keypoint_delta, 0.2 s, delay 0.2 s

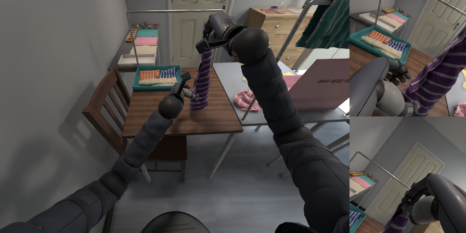R 115 176 531, -13 67 73, -12 -74 66, 0, tips 16 44 122, 20 57 124, 4 55 124, -12 53 122, -27 55 110. L 75 379 488, 73 49 48, 55 0 -83, 48, tips 15 -15 124, 21 -78 125, 4 -78 125, -13 -79 122, -28 -81 109. Base. Head -4 48. Camera 1347, 0 74 67, 100 0 0

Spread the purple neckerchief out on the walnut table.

R499500500t501505498i500495498m500500500r500500500l500500500 L501502506497500504502500496t500500500i500500500m500500500r500500500l500501500 B500500500
